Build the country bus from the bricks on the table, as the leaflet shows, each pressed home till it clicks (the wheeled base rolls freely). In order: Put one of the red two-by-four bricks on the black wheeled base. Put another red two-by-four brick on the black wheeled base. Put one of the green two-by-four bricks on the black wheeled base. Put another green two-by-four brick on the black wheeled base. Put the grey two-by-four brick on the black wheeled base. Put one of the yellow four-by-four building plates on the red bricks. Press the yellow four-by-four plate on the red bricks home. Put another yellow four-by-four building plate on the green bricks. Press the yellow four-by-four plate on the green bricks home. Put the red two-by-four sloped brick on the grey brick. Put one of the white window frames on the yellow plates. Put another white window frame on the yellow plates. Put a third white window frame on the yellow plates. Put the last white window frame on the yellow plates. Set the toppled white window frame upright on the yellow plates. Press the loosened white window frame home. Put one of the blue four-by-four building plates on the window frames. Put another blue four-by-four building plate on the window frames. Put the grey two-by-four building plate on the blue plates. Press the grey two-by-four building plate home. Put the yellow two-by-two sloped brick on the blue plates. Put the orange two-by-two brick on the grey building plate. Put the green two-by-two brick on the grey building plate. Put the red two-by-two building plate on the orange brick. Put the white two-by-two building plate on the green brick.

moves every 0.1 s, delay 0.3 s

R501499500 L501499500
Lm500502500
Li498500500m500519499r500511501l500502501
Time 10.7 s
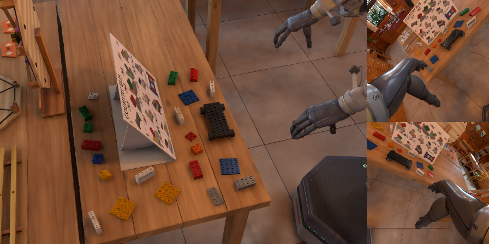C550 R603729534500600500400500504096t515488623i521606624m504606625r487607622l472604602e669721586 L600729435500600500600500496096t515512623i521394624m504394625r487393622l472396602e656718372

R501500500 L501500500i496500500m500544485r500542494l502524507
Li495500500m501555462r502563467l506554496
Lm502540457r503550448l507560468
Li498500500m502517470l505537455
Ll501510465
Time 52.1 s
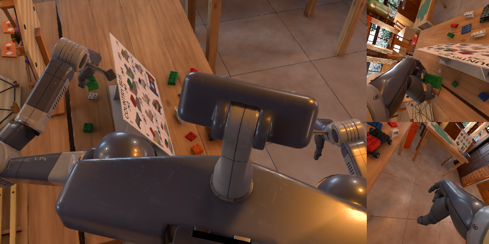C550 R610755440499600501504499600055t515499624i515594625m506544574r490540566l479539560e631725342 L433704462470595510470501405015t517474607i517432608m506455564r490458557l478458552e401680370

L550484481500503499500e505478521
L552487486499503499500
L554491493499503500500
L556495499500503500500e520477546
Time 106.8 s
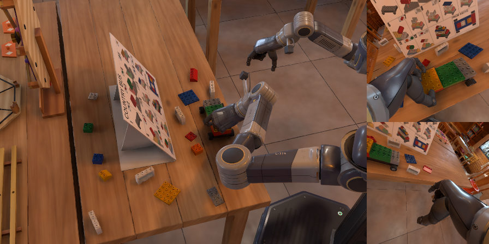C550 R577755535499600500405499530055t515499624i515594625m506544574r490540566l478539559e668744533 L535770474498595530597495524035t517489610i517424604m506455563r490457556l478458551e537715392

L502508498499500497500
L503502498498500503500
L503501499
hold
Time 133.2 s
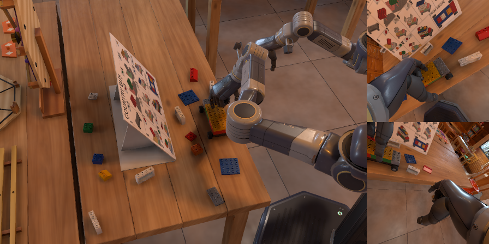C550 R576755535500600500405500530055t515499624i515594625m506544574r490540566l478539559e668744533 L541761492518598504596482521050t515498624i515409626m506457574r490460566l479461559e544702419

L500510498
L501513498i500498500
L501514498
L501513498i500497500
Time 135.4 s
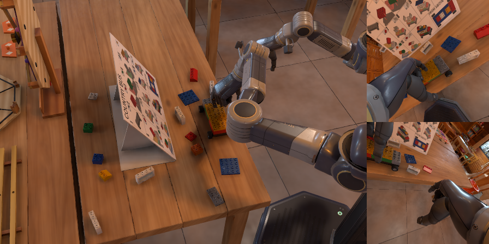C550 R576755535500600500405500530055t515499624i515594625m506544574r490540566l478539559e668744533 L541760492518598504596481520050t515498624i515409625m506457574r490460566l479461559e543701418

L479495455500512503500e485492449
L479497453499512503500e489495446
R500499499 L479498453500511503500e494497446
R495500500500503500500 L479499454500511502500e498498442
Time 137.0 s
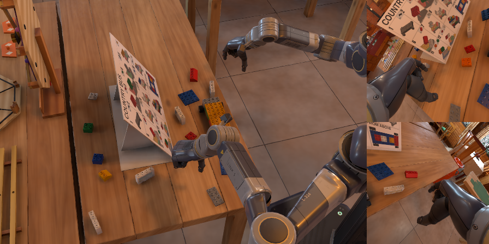C550 R550756541500600500432500573055t515499624i515594625m506544574r490540566l478539559e637738541 L505755419502600499589498455048t515497624i515410625m506457574r490460566l479461559e552696332

R465505508500519501500e459486487 L499499498500501501500
R466508508501519500500 L501499500
R467510508501518500500
R470515506500518501500
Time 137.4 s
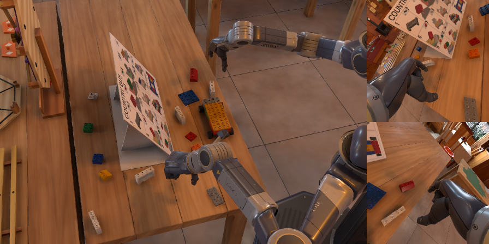C550 R532758544500600500458501591055t515499624i515594625m506544574r490540566l478539559e614730536 L501755410500600500585500447048t515497624i515410625m506457574r490460566l479461559e558697325

R475519505500518501500
R484521504501517501500
R492520503501514501500
R497518501500509500500
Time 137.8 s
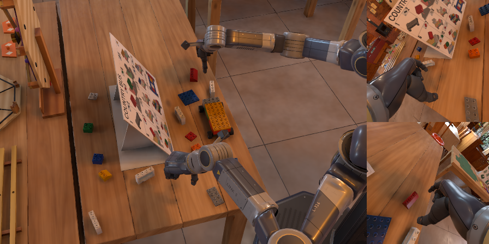C550 R519763547501600500481501598055t515499624i515594625m506544574r490540566l478539559e601726529 L501755410500600500585500447048t515497624i515410625m506457574r490460566l479461559e558697325

R500513501500505500500
R501506501
R502502500
hold
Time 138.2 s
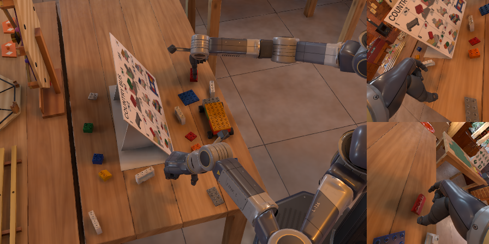C550 R514772548501600500502500600055t515499624i515594625m506544574r490540566l478539559e592724521 L501755410500600500585500447048t515497624i515410625m506457574r490460566l479461559e558697325

hold
hold
hold
L501500501
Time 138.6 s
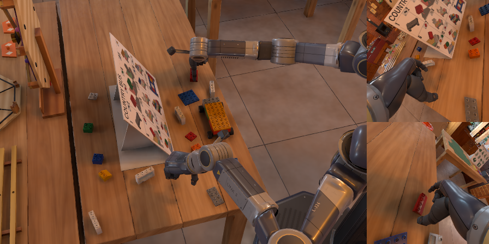C550 R514773548500600500504500600055t515499624i515594625m506544574r490540566l478539559e592725520 L501755410500600500585500447048t515497624i515410625m506457574r490460566l479461559e558697325

hold
L502499501
hold
L501499501
hold
R500503500t500509500i500491500
R499510500t500513500i500488500
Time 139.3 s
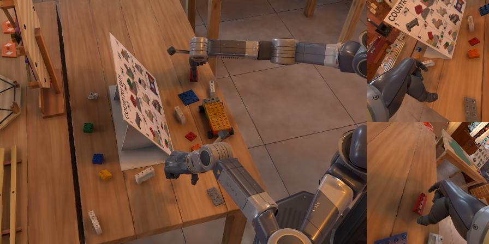C550 R514773548500600500504500600055t515499624i515594625m506544574r490540566l478539559e592725520 L501755411500600500585500447048t515497624i515410625m506457574r490460566l479461559e558697325

R499513500500500501500t500513500i500488500
R500511500t500501500i500499500
R501507501t501507500i501492500m500500499r500500499
R501504501t501518499i501482499m500500497r500500497l501500498
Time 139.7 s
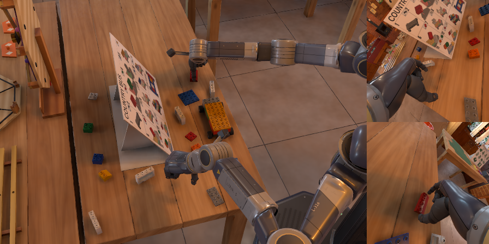C550 R513776548500600500504500600041t515508624i515585625m506544574r490540566l478539559e591725519 L501755411500600500585500447048t515497624i515410625m506457574r490460566l479461559e558697326

R501501500t502528496i502474496
Rm500500497r500500497l501501497
Rt502528495i502474495m500500497r500500497
Ri503474495m500500497r500500497l500500498
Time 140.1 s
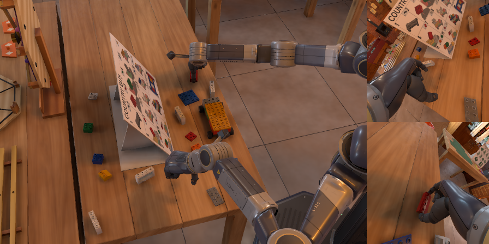C550 R513779549499600500504500600039t515509624i515582626m506544572r490540564l479539558e591726518 L501755411500600500585500447048t515497624i515410625m506457574r490460566l479461559e558697326

R502499500m500500497r500500497l500500498
R502496500
R501492500t502527496m500500497r500501497l500501498
R501488500500499500500
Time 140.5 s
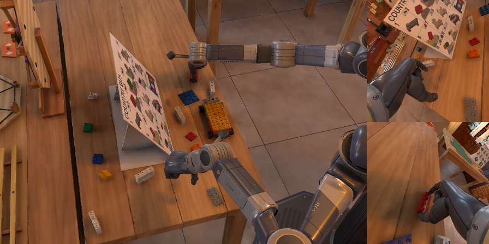C550 R513779548499600500504500600038t515510624i515582625m506544568r490540561l479540555e591726518 L501755411500600500585500447048t515497624i515410625m506457574r490460566l479461559e558697326

R502485500500497500500i502473495m500500497l500501498
R502484500500494500500m500501498r499501498l500501498e505495510
R502484499500489500500
R502482499500485500500
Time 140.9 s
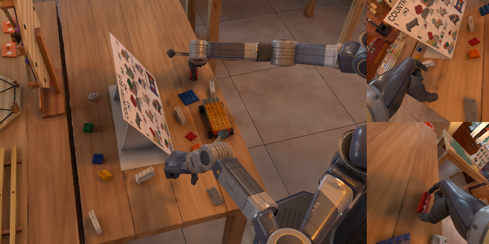C550 R513774548500600500502500600038t515510624i516582625m506544565r490541558l479541552e592725520 L501755411500600500585500447048t515497624i515410625m506457574r490460566l479461559e558697325

R502481497500483500500
R503479495500483500500
R504478493500482500500
R505478490500482500500
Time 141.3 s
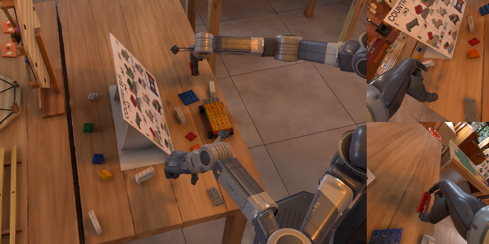C550 R513768548500600500484500599039t515510624i516582625m506545563r490542556l478542551e596725525 L501755411500600500585500447048t515497624i515410625m506457574r490460566l479461559e558697325

R506481487500482500500
R506484484500482500500
R507486482500482500500e511500509
R508489480499482500500
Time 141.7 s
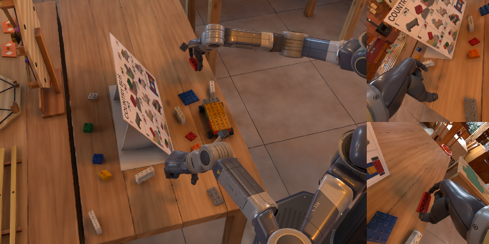C550 R514759544500600501458499591039t515510624i516582625m506545563r490542556l478542551e602725530 L501755411500600500585500447048t515497624i515410625m506457574r490460566l479461559e558697325

R509492479499482500500t504528495m500500499r500501500
R509495478499482500500
R509497478500482500500
R509498478500482500500t502528495
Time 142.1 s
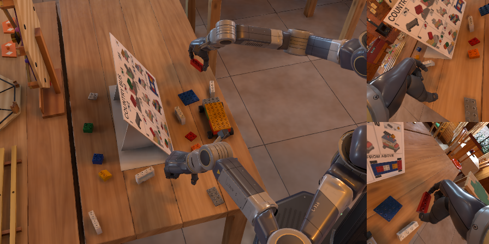C550 R517753536500600500435499576039t515510624i516582625m506545563r490542556l478542551e607726534 L501755411500600500585500447048t515497624i515410625m506457574r490460566l479461559e558697326

R509500478500482500500
R508501478500482500500t501527496e509503503
R508501478499482500500
R509502478499482499500
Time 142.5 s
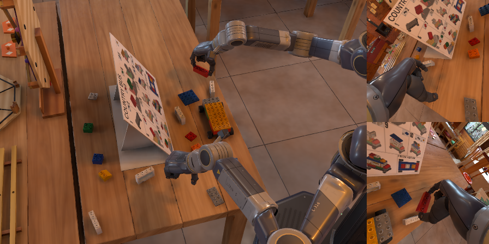C550 R521752526500600501417499556038t517510624i515582625m506545562r490542556l478542551e612729536 L501755411500600500585500447048t515497624i515410625m506457574r490460566l479461559e558697326

R509504478500482500500
R509504478500482500500
R509504479499482500500
R508505481499482500500
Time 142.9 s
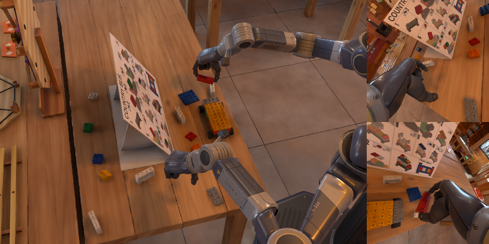C550 R524753516500600500405500531039t516510624i515582625m506545562r490543556l478542551e616731537 L501755411500600500585500447048t515497624i515410625m506457574r490460566l479461559e558697326

R507506483500482500500e505502502
R506507485500482500500
R505507488500484500500
R504508492500487500500t500528495
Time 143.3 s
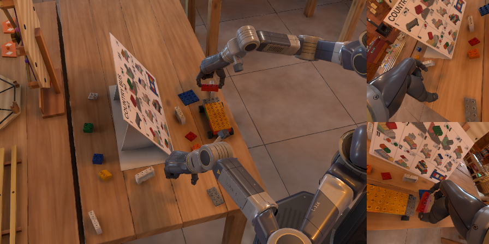C550 R527756507500600500400500500039t516510624i515582625m506545562r490543556l478542551e620735537 L501755411500600500585500447048t515497624i515410625m506457574r490460566l479461559e558697326

R503508495500491500500
R502507497499495500500
R501505499499497500500
R501502500
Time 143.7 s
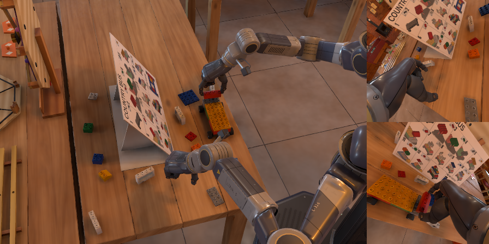C550 R529759503500600501402500481038t516510624i515582625m506545562r490543556l478542551e621736537 L501755411500600500585500447048t515497624i515410625m506457574r490460566l479461559e558697326

hold
hold
R501502500500501500500
R501504501499502500500
R501505501
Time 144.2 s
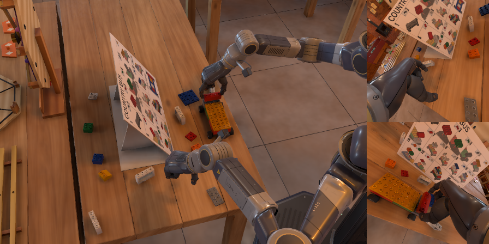C550 R529761502500600500403500478038t515510624i515582625m506545562r490543556l478542551e622737536 L501755411500600500585500447048t515497624i515410625m506457574r490460566l479461559e558697326

R501504500
R501504499
R501503499
R501502499
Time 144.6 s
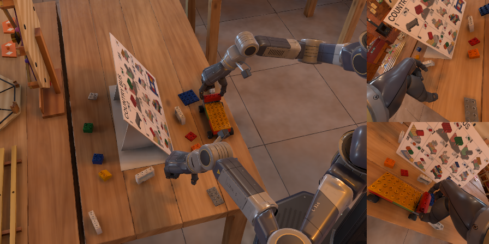C550 R529763503500600499402500479038t515510624i515582625m506545562r490543556l478542551e623738536 L501755411500600500585500447048t515497624i515410625m506457574r490460566l479461559e558697326

R501502499
R501503499
R501504500
R501507500500500501500t503527496
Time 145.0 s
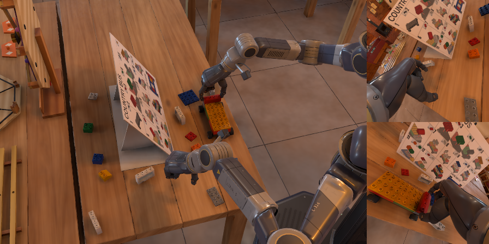C550 R529765502500600499402500479038t515510624i515582625m506545562r490543556l478542551e623739535 L501755411500600500585500447048t515497624i515410625m506457574r490460566l479461559e558697326

R501511500
R501514500
R501516501
R501515501500500498500
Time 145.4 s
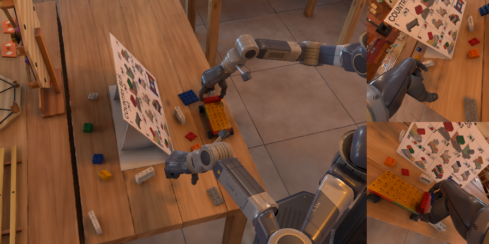C550 R529765502498600499402498479039t515510624i516582625m506545562r490543556l478542551e623740535 L502755411499600500585501447048t515497624i515410625m506457574r490460566l479461559e558697326

hold
R502511500500500498500
R502511500500500498500
hold
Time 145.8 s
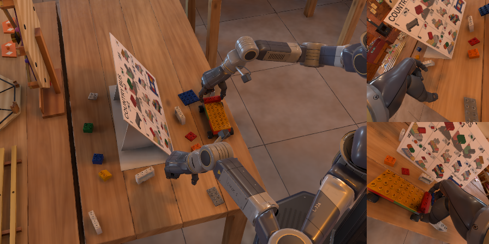C550 R528767502498600499402498479039t515509624i515581625m506545562r490543556l478542551e624741534 L502755411499600500585501447048t515497624i515410625m506457574r490460566l479461559e557697326

hold
R502505500t501522498i501481498e500498502
R502501500t500507500i500493500
R502500501t500499500i500501500
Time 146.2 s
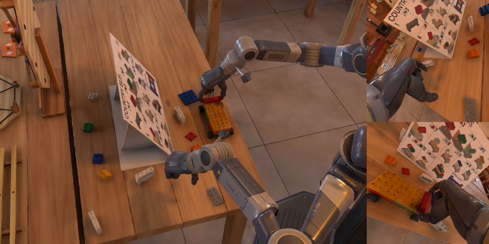C550 R528767502499600499402499479039t515509624i515581625m506545562r490543556l478542551e624741534 L502755411499600500585500447048t515497624i515410625m506457574r490460566l479461559e557697326

R502500501t500498500i500502500
Rt501497500i501503500
R502499500t500496500i500503500
R501496500t500491500i500511500m500499505r500499502l500498504
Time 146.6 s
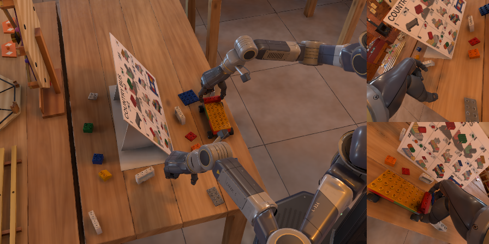C550 R529767502500600499402500479042t514507624i515584625m506545562r490543556l478542551e623740535 L501755411500600500585500447048t515497624i515410625m506457574r490460566l479461559e558697326

R501493500t500493500i500509500m500499506r500498506l500499503
R501486500t500496500m500501507r500500505l501498506
R501478500m500500506r500499503l501499504
R504467501m500499505r500500502l500500503
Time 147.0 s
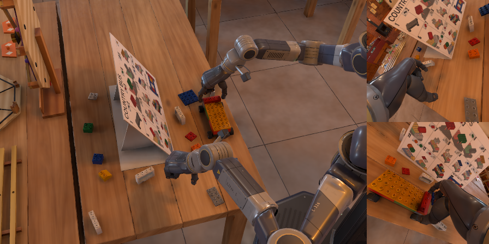C550 R529766502500600499402500479052t514501624i515592625m506544565r490542558l478540553e623739535 L501755411500600500585500447048t515497624i515410625m506457574r490460566l479461559e558697326

R509459502r500500502l500500502
R519456505t501501500m500500502r500500502e501479512
R529457507499501499500r500500502e509481514
R538463507r500500502l501500501e516487513
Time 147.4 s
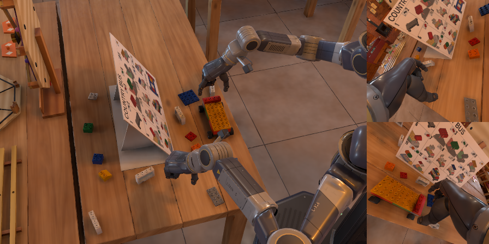C550 R530755502500600499402500479055t514499624i515595625m506543573r490541563l478539558e621735537 L501755411500600500585500447048t515497624i515410625m506457574r490460566l479461559e558697326

R543470505499501500500r500500502e521493511
R547476499r500499501
R548480490
R544486477499501499500
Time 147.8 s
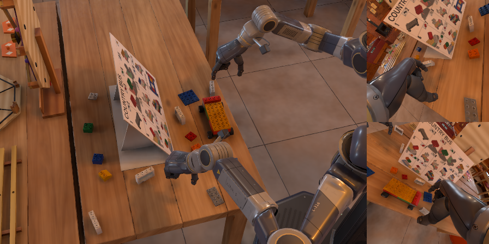C550 R543738505500600498402500480055t515500624i515595625m506544574r490541565l479539559e625728543 L501755411500600500585500447048t515497624i515410625m506457574r490460566l479461559e558697326

R536490464e498495502
R523494454e482489500
R511496448499500499500e466485497
R503498446
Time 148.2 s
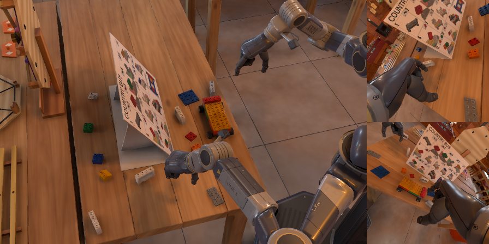C550 R562730498499600498402499482055t515500624i515595625m506544574r490540566l479539560e633728545 L502755411500600500585500447048t515497624i515410625m506457574r490460566l479461559e558697326

R499498447499501499500
R499498451499501500500e454478483
R501498457e465471488
R505498469499500500500e476475490
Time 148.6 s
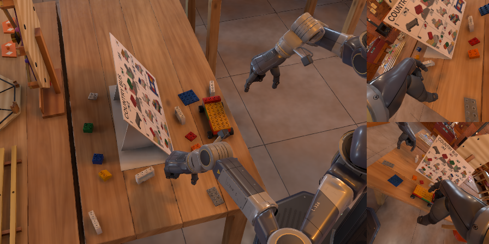C550 R566728473501600497402500483055t515500624i515595625m506544574r490540566l479539560e614719542 L501755411500600500585500447048t515497624i515410625m506457574r490460566l479461559e558697326

R507499481
R505500492
R502500498499500500500
hold
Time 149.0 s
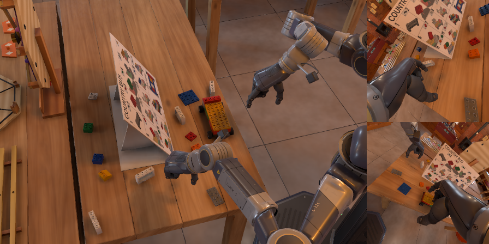C550 R566728460501600496401500483055t515500624i515595625m506544574r490540566l479539560e603710537 L501755411500600500585500447048t515497624i515410625m506457574r490460566l479461559e558697326

hold
hold
B498504497
B496511493
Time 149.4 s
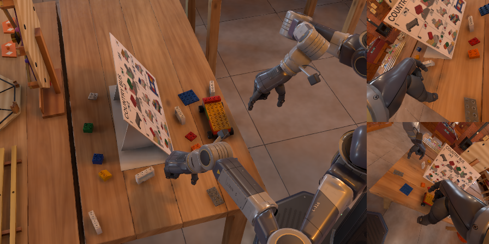C550 R567728458501600495401500483055t515500624i515595625m506544574r490540566l479539560e602710536 L501755411500600500585500447048t515497624i515410625m506457574r490460566l479461559e558697326

B493520488
B490528483
B487536478
B485543474
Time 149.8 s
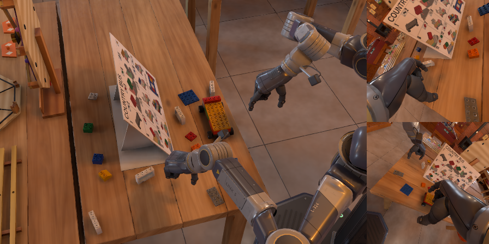C550 R568728457501600495401500484055t515500624i515595625m506544574r490540566l479539560e603710534 L501755411500600500584500446048t515497624i515410625m506457574r490460566l479461559e557697324

B484549470
B482553467
L500500499 B480558465
B479562463
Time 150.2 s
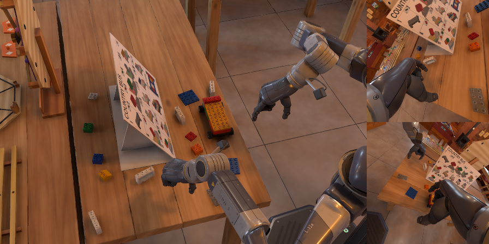C550 R569728442500600495400500493055t515500624i515595625m506544574r490540566l479539560e611710516 L499755401499600500579500439048t515497624i515410625m506457574r490460566l479461559e547697311

B479564460
B478566459
B478566460
B478565460
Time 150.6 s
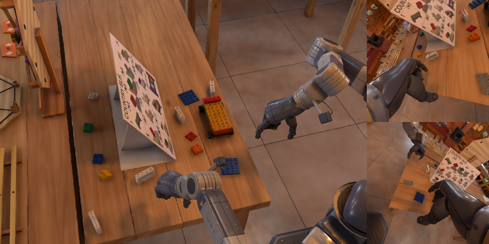C550 R570728425500600495400500502055t515500624i515595625m506544574r490540566l479539560e618710498 L496755392499600500573500432048t515497624i515410625m506457574r490460566l479461559e537697299

R501499500 B479564461
B480561463
B481557465
B482552468
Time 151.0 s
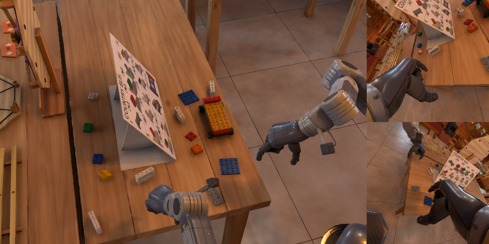C550 R568728404499600495401500515055t515500624i515595625m506544574r490540566l479539560e625710471 L491755380500600500564500423048t515497624i515410625m506457574r490460566l479461559e520697283

B484546471
B486540475
B489533480
B491525485
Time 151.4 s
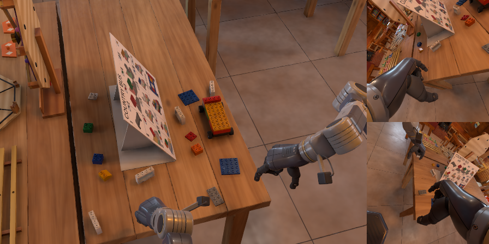C550 R565728387499600496403500525055t515500624i515595625m506544574r490540566l479539560e628710446 L485755371500600500556500417048t515497624i515410625m506457574r490460566l479461559e504697271

B494517489
B496509494
B500504497
B506506495
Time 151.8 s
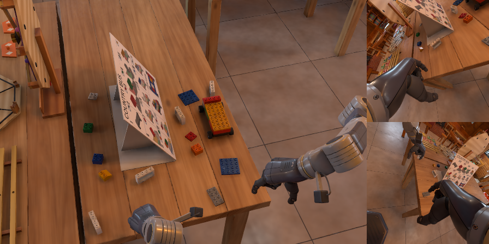C550 R562728378499600496405500530055t515500624i515595625m506544574r490540566l479539560e629710432 L482755366500600500551500414048t515497624i515410625m506457574r490460566l479461559e493697265

B512513489
B518521482
B525527477
B530533472
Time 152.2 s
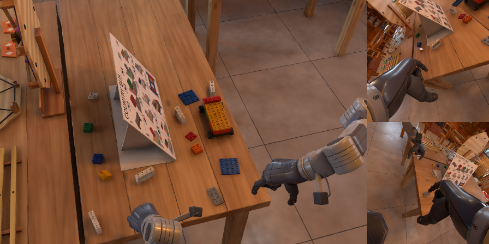C550 R560727378498600495405499533055t515500624i515595625m506544574r490540566l479539560e627710430 L480755368499600500549501413048t515497624i515410625m506457574r490460566l479461559e487697266

B535538467
B539542463
B543544460
B545547458
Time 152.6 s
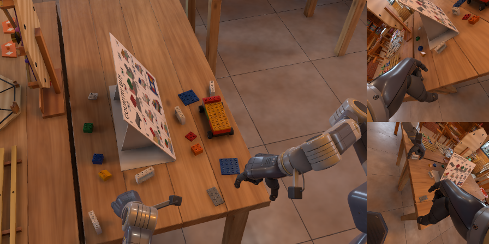C550 R549728383498600496408500539055t515500624i515595625m506544574r490540566l479539560e621710429 L468755378500600500543500410048t515497624i515410625m506457574r490460566l479461559e472697274

B547549456
B547550455
B547550456
B546548457
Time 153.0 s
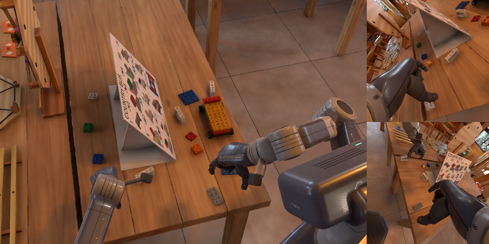C550 R531728392498600496413500550055t515500624i515595625m506544574r490540566l479539560e609710430 L450755398500600500531500405048t515497624i515410625m506457574r490460566l479461559e443697294

B544546459
B541543461
B537540465
B532535470
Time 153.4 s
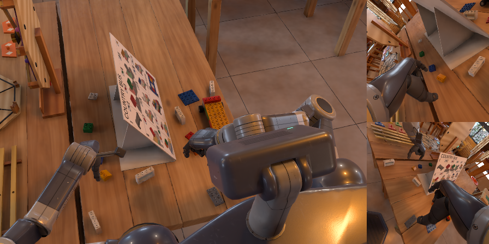C550 R513728405497600496421500561055t515500624i515595625m506544574r490540566l479539560e596710432 L434755422500600500518500402048t515497624i515410625m506457574r490460566l479461559e413697319

L502498498500500500500 B527529474
L502498498 B521523479
B515517485
L502499499 B509510492
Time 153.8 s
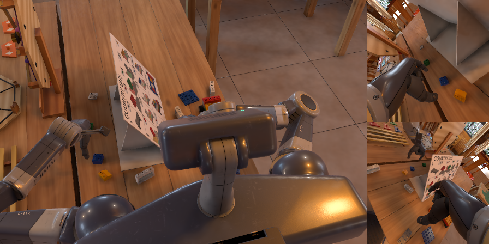C550 R501728417497600497428500569055t515500624i515595625m506544574r490540566l479539560e585710435 L424755441500600500508500400048t515497624i515410625m506457574r490460566l479461559e391697343

hold
hold
R495503494500501501500
R485508489499502501500
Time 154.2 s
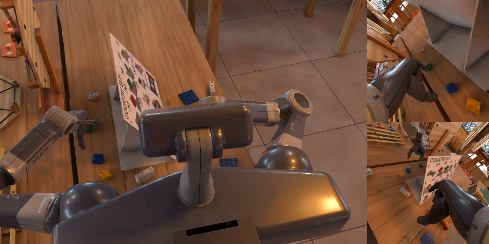C550 R497728422497600497430500572055t515500624i515595625m506544574r490540566l479539560e581710437 L421755449500600500504500400048t515497624i515410625m506457574r490460566l479461559e382697354

R475514484498503502500
R469517480498504502500
R465519476498504503500
R463521473498504504500e454505501
